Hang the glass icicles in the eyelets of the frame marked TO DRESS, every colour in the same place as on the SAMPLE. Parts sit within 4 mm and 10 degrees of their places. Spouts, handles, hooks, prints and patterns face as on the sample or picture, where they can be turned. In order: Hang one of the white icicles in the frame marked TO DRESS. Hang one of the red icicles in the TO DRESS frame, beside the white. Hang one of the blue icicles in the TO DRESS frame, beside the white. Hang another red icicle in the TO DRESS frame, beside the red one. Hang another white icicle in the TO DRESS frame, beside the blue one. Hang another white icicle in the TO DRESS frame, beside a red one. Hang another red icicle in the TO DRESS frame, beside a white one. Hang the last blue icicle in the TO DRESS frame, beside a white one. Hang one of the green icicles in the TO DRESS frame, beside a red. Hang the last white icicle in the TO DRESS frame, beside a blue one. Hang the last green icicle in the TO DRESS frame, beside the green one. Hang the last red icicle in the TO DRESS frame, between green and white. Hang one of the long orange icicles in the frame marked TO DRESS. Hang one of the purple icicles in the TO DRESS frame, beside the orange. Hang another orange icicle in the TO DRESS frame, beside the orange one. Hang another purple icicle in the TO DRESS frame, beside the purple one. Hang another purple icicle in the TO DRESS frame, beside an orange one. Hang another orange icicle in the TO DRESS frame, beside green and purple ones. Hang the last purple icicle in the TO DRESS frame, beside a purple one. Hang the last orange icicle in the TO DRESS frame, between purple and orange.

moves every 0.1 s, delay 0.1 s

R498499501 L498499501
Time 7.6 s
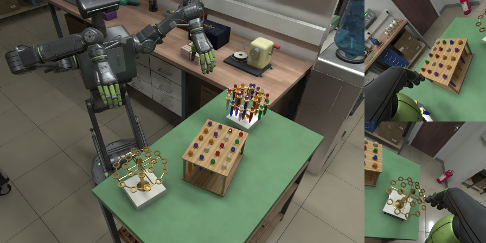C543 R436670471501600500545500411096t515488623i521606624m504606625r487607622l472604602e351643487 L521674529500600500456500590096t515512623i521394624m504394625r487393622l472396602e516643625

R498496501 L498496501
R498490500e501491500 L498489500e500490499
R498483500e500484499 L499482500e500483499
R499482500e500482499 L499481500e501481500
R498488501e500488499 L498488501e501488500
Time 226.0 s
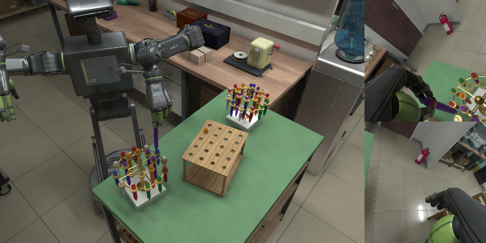C543 R353663446500600500525500403096t515488623i521606624m504606625r487607622l472604602e287656495 L476672433500600501472499596010t514465625i524439625m506441625r490458559l478459554e510637521

L462499473499504501500e468500471
L468498477499504501500
L474499482499503500500
L482503487499502500500
L488508491
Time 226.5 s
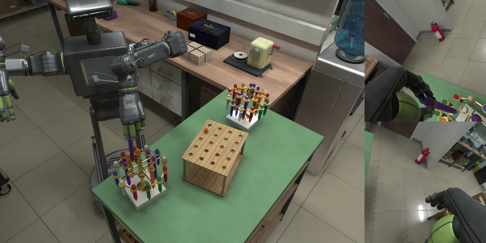C543 R352664446500600500525500403096t515488623i521606624m504606625r487607622l472604602e287656495 L457672418500600500479500598010t514465625i524439625m506441625r490458559l478459554e494637507

L494515496500501500500
L498519499
L501517501
L501511502
L501504502
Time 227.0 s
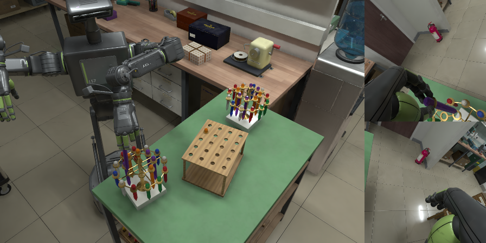C543 R353664446500600500525500403096t515488623i521606624m504606625r487607622l472604602e288656495 L453680415500600501481499598010t514465625i524439625m506441625r490458559l478459554e492641503

hold
hold
hold
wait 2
L502499502
L503499502
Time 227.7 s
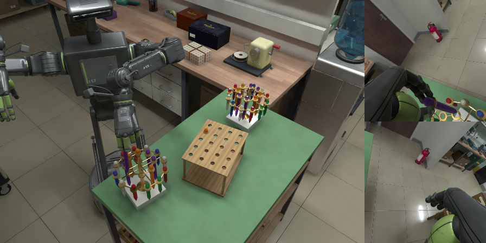C543 R353664446500600500525500403096t515488623i521606624m504606625r487607622l472604602e287656495 L453682415500600500481500598010t514465625i524439625m506441625r490458559l478459554e493641503

hold
L501499502t502494498r499500499
hold
hold
L502499502
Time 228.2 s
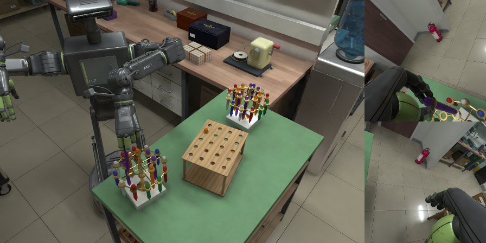C543 R353664446500600500525500403096t515488623i521606624m504606625r487607622l472604602e287656495 L453682416500600500481500598010t515465625i524439625m506441625r490458559l478459553e493641504

L503500503
L503501503e501498502
L503502503
L502502503
L502503503
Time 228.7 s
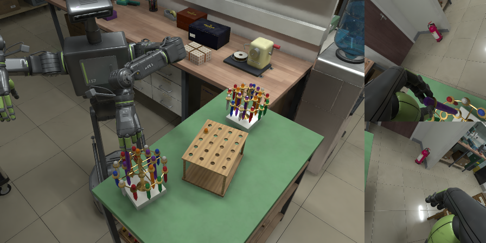C543 R353663446500600500525500403096t515488623i521606624m504606625r487607622l472604602e287656495 L454683416500600500481500598010t515465624i524439625m506441625r490458559l478459553e494641504

L502505502
L502507502
L501506502
hold
hold
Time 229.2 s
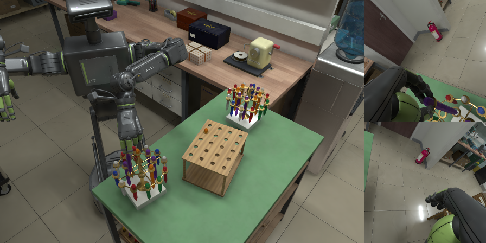C543 R353664446500600500525500403096t515488623i521606624m504606625r487607622l472604602e287656495 L455686416500600500481500598010t515465624i524439625m506441625r490458559l478459553e495642504

hold
hold
L501505501
L500515501
L500528502
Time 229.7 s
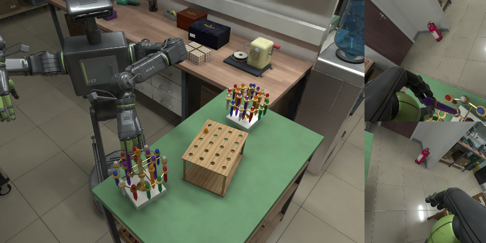C543 R352664446500600500525500403096t515488623i521606624m504606625r487607622l472604602e287656495 L455687416500600500481500598010t515465624i524439625m506441625r490458559l478459553e495642504

L500536502
L500542502e503514495
L499542502
L499535502
L500529502
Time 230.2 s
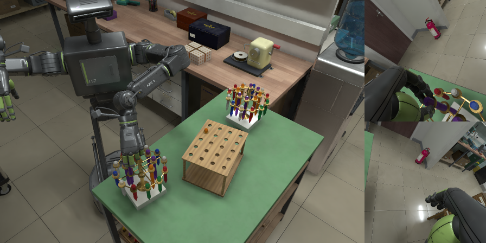C543 R353664446500600500525500403096t515488623i521606624m504606625r487607622l472604602e287656495 L454707417500600500481500598010t515465624i524439625m506441625r490458559l478459553e497649502

L500520502
L501512502t501496499i499504499
Lt500499500i500501500
Lt500501500i500499500m500499500
L500498501t500503500i500497500m500496500
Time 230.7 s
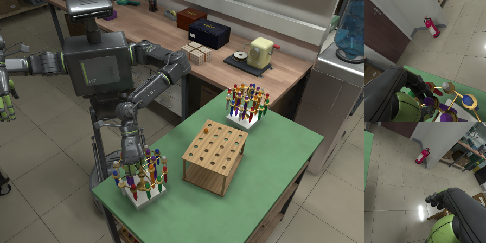C543 R353664446500600500525500403096t515488623i521606624m504606625r487607622l472604602e287656495 L454717417500600500481500598010t515465625i524438625m506441625r490458559l478459553e498654500

Lt500505500i500495500m500494500
Lt500506500i500495500r500501503l500501502
Li500499500r500501505l501501504
hold
Lr500501504l501501504
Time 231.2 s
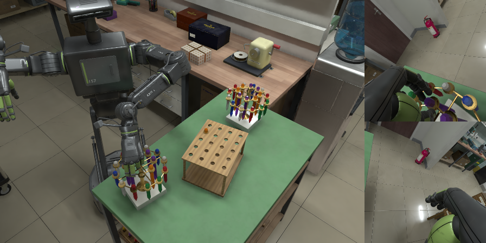C543 R352664446500600500525500403096t515488623i521606624m504606625r487607622l472604602e287656495 L453717417500600500481500598022t515471625i524433626m506435625r490459561l478460555e498654500

Lr500500502l500500502
L501499502r500500502l500500502
hold
hold
L501491501m500499500
L502483502
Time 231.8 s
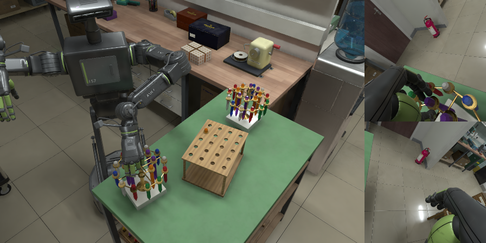C543 R353664446500600500525500403096t515488623i521606624m504606625r487607622l472604602e287656495 L453717417500600500481500598022t515472625i524434625m506435625r490459566l478461559e498654500

L507475507500499500500e504487508
L514474514500498500500e510486513
L524480522500497500500e520490520
L533491529500497500500e528494527
L539497533500496500500e532497532
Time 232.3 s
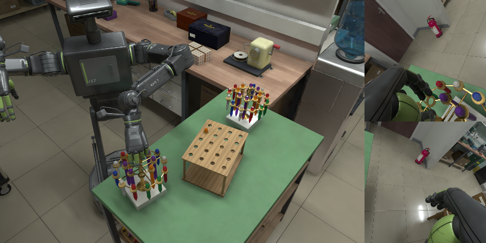C543 R352664446501600500525500403096t515488623i521606624m504606625r487607622l472604602e287656495 L459707422500600500478500598023t515472625i524434625m506434625r490459566l478461560e503649506

L542499536500495500500e533501535
L543499537500495500500e532504538
L543500537501496500500e529506539
L543500537501496500500e527508541
L542499537500495500500e525511543
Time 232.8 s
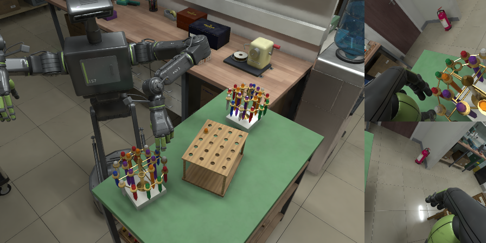C543 R353664446500600500525500403096t515488623i521606624m504606625r487607622l472604602e287656495 L482706440500600500471500596023t515472625i524434625m506434625r490459566l478461560e521649526

L542500537500495500500e522513544
L542500536501495500500
L542499536501496500500
L542501536500496500500
L541506536500495500500
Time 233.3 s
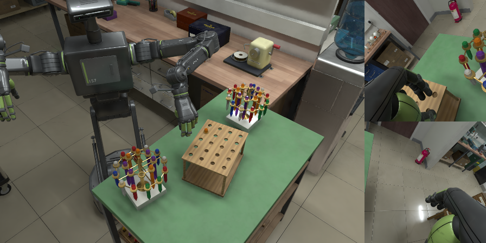C543 R353663446500600500525500403096t515488623i521606624m504606625r487607622l472604602e287656495 L505706459500600500462500593023t515472625i524434625m506434625r490459566l478461560e533658551

L539512535501495500500
L535521531500496500500
L530527526500497500500
L522524519500498500500
L513516512
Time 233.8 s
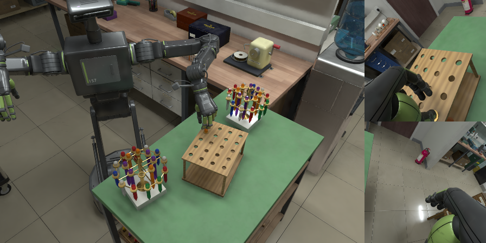C543 R353663446500600500525500403096t515488623i521606624m504606625r487607622l472604602e287656494 L525715476500600500455500589023t515472625i524434625m506434625r490459566l478461560e536672572

L505507506500499500500
hold
hold
hold
hold
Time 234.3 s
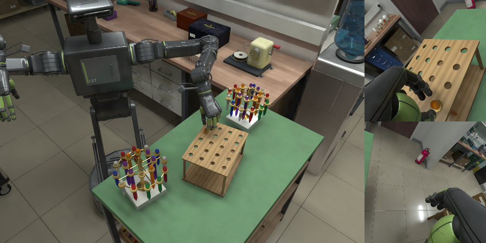C543 R353663446500600500525500403096t515488623i521606624m504606625r487607622l472604602e288656494 L529719479499600500454500589023t515472625i524434625m506434625r490459566l478461560e535675576

hold
hold
L498498500
hold
hold
hold
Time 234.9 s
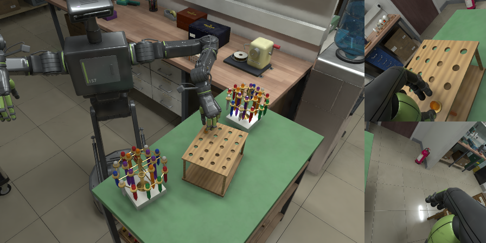C543 R353663446500600500525500403096t515488623i521606624m504606625r487607622l472604602e288656494 L529719479499600500454500589023t515472625i524434625m506434625r490459566l478461560e536675576

L500503501
L501507501
L501511500
L500512500t500494500i500505500m500505500
L500510501
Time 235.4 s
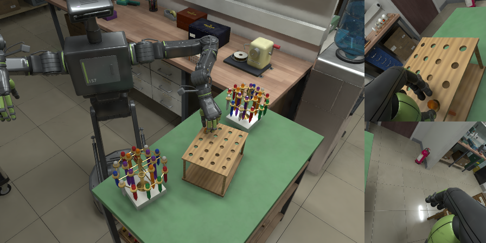C543 R353663446500600500525500403096t515488623i521606624m504606625r487607622l472604602e287656494 L529723478499600500454500589023t515472625i524435625m506434625r490459566l478461560e536676576

L499506501t500494500i500506500
L499502501t500499500i500506500m500505500
L499500501i500506499m500505500
Li499501499
hold
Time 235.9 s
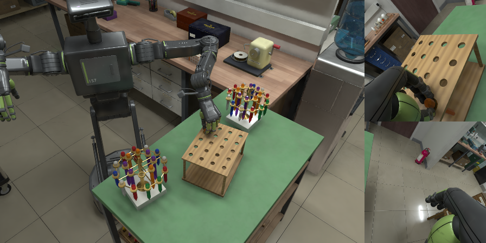C543 R353663446500600500525500403096t515488623i521606624m504606625r487607622l472604602e287656494 L529726478499600500454500589012t514469625i524442626m506442625r490459566l478461560e536676576

Lt501492498i499503499m500501499
Lt501490498i500505500r500500497l501500497
L499498501t501492498i500504500
L499491501t501494498m500502499
L500481501m500503499r500500497l500499498
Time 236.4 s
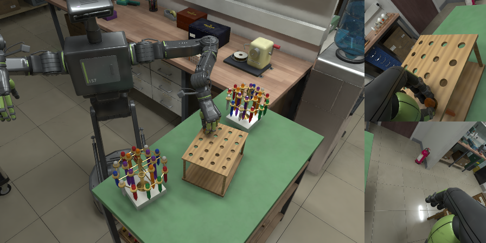C543 R353663446500600500525500403096t515488623i521606624m504606625r487607622l472604602e288656494 L529725479499600500454500589011t514467625i525441626m506441625r490459563l479461557e536676576

L500465501i499505498m500501500r500499498
L499451501
L498443501
L498442501e499481489
L496442498
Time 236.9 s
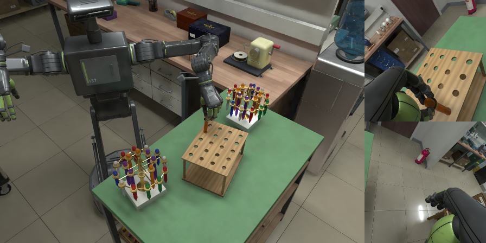C543 R353663446500600500525500403096t515488623i521606624m504606625r487607622l472604602e287656494 L529703478499600499454500589010t514467624i525441626m506443625r490459561l479460555e536673574

L494443495501501499500r500500499l500500499
L488450490t502494499i498505498m500501499
L482458484500502500500r500500498
L474471476500503500500l501500499
L469483471500503500500e491473471
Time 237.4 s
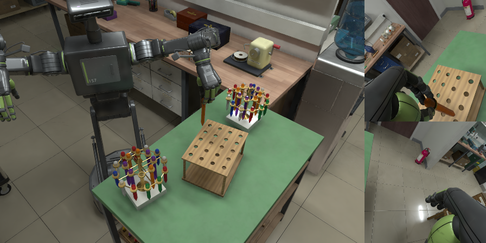C543 R353663446500600500525500403096t515488623i521606624m504606625r487607622l472604602e287656494 L523677472500600500456500590010t514467624i524441626m506443624r490459560l478460554e534659564

L464492466500504500500e488473468
L461497462499504500500e486476464
L460499460499504500500e483479460
L460499461499504500500
L460498461499505500500
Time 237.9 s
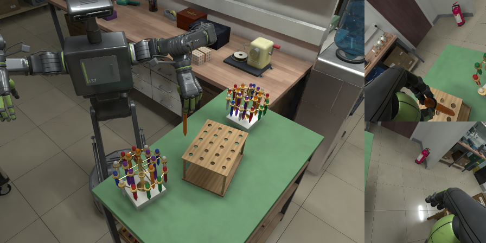C543 R353664446500600500525500403096t515488623i521606624m504606625r487607622l472604602e287656494 L503675452500600501463499593010t514467625i524441626m506443624r490459559l479460554e527645545

L460498461499505500500
L460499461500504500500e471488459
L460498461500504500500e468489460
L461498462499504500500
L463498464499504500500
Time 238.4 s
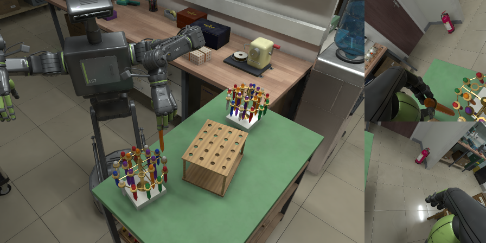C543 R353663446500600500525500403096t515488623i521606624m504606625r487607622l472604602e287656494 L481675430500600501471499596010t514467625i524441626m506443624r490459559l479460554e512638523

L468499469499504500500
L473499474499503500500
L480501480499502500500
L487504487499502500500
L493510494e493503493
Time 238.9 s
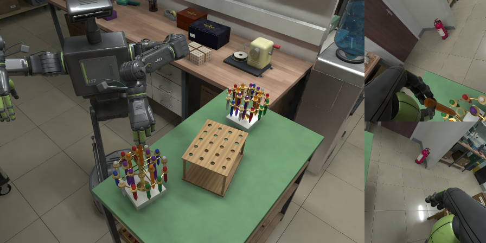C543 R352664446500600500525500403096t515488623i521606624m504606625r487607622l472604602e287656495 L465676415500600501476499597010t514467625i524441626m506443624r490459559l479460554e497639507

L498515498
L500513501
L501509501
hold
L501500502t501494499i500505499
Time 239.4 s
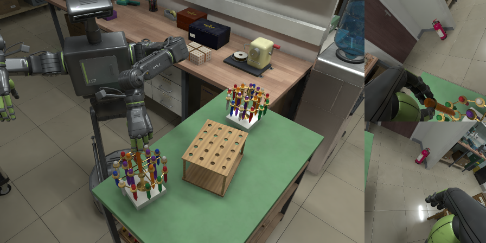C543 R353664446500600500525500403096t515488623i521606624m504606625r487607622l472604602e287656495 L464682414500600500477500597010t514467625i524441626m506443624r490459559l479460554e496641505

hold
hold
L501499502
hold
L502499502
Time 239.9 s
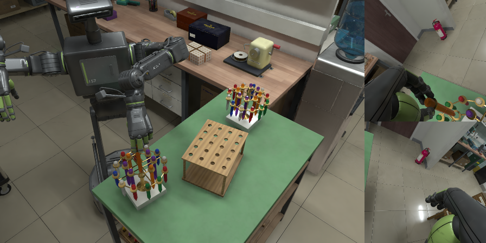C543 R353664446500600500525500403096t515488623i521606624m504606625r487607622l472604602e287656495 L464682414500600500477500597009t514467625i525441626m506443624r490459559l479460554e496641505

hold
L502499502
L501499502
Lt501494498i498506498
hold
